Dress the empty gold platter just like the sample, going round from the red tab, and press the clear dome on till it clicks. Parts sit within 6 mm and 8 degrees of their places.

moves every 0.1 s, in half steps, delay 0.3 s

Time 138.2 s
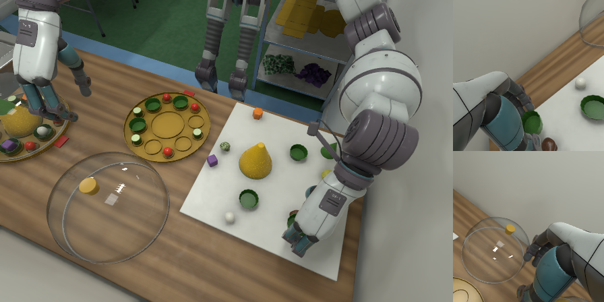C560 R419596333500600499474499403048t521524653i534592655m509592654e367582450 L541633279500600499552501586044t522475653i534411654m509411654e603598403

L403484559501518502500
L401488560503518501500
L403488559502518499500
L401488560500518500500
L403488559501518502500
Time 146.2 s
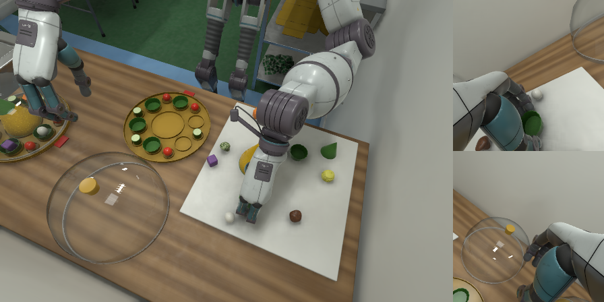C560 R419596332500600499474499403048t521524653i534592655m509592654e367582450 L517647297500600499522501597048t521479653i534410655m509411655e597612410

L497474502500502500500t500489499i499507499m499506499
L485460514500512500500t501489499
L473454526500522500500
L461460536500532500500
L456470539502538499500
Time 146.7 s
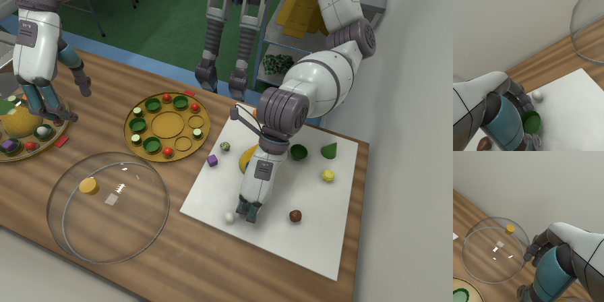C560 R419596332500600499474499403048t521524653i534592655m509592654e367582450 L517645297500600499523501597044t521476653i533411654m509412654e597612410

L452482541503540501500
L452486541501540502500
L453490543501540502500
L453492543501540502500
L453494543503540501500
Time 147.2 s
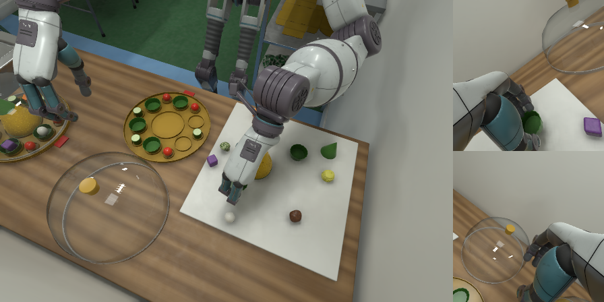C560 R419596333500600499474499403048t521524653i534592655m509592654e367582450 L508636306501600499547501588044t521476653i533411654m508412654e599609409

L451498542503540501500
L451498542501540502500
L451498542501540502500
L453498543501540502500
L452500541500540500500
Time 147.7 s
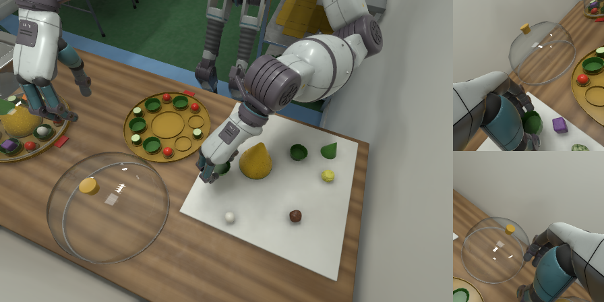C560 R419596332500600499474499403048t521524653i534592655m509592654e367582450 L496635316501600499574500567044t521476653i533411654m508412654e598608407

L453504543502540499500
L452504541503540501500
L452504541503540501500
L452508541501540502500
L453514543500540500500
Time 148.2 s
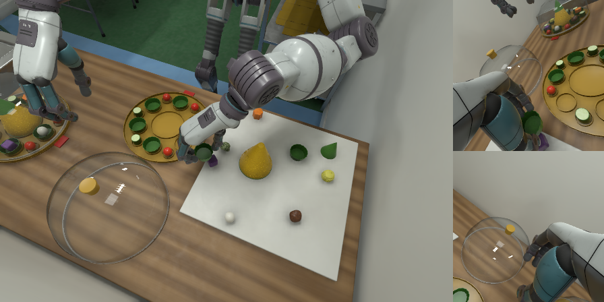C560 R419596332500600499474499403048t521524653i534592655m509592654e367582450 L485635327501600499592500538044t521476653i533411654m508412654e594608405

L454518540501538502500
L459524537503534501500
L465532531502528499500
L479536520500518500500
L490536511500510500500
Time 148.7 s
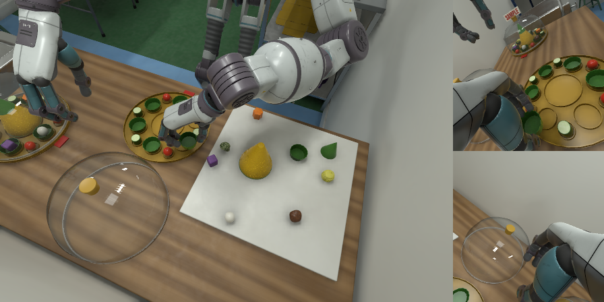C560 R419596332500600499474499403048t521524653i534592655m509592654e367582450 L473637337500600499600500505044t521476653i533411654m508412654e586609402

L498524504t500489498i500505499
hold
hold
hold
L502506499
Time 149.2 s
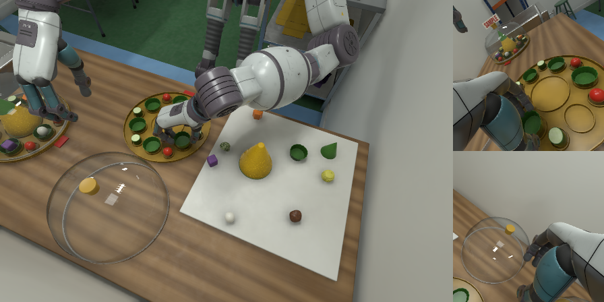C560 R419596332500600499474499403048t521524653i534592655m509592654e367582450 L468645342500600499599500490044t521476653i533411654m508412654e581612403

L502512499
L500516500
L500512500
L500508500
hold
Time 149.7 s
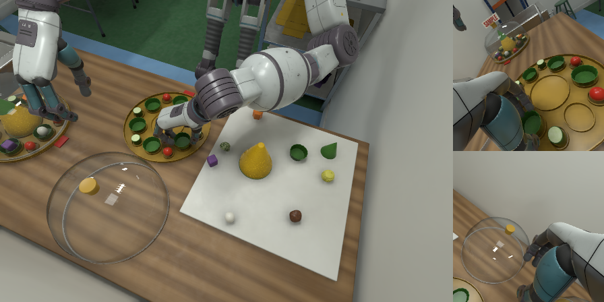C560 R419596332500600499474499403048t521524653i534592655m509592654e367582450 L468646342500600499599500490043t520476653i534411654m508412654e581612403

hold
Lt501492499i499504500m500503499
Lt500497500i500501500m500501500
Lt500501500i500500499m500499500
Li500499500
Lt500501500i500499500m500499500
Li500499500m500499500
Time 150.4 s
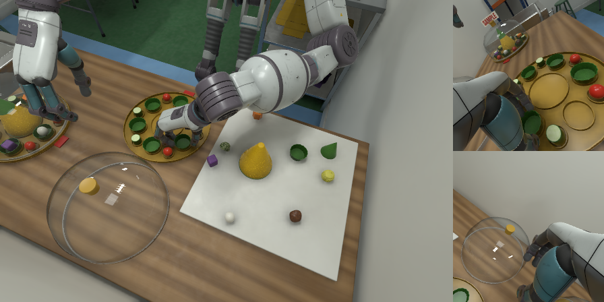C560 R419596332500600499474499403048t521524653i534592655m509592654e367582450 L468648342500600499599500490044t520476653i534411655m508412655e581613403

Lt500503500i500497500m500497500
Lt501506500i500494500m500491500
Li500494500
Lt501502500
hold
